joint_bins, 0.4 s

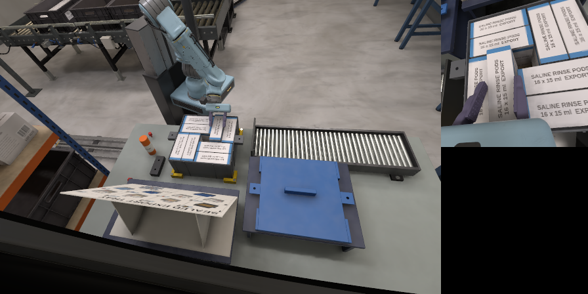R joints 82 25 59 144 -136 64 -56, 361 -302 152, 29 -73 -62, -93 -37 1, 48. Torso joints 445. Base. Camera 773 -769 813, -38 46 -80, 85 51 -12

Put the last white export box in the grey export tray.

123 134 123 130 120 135 131 137 128 128 128 128
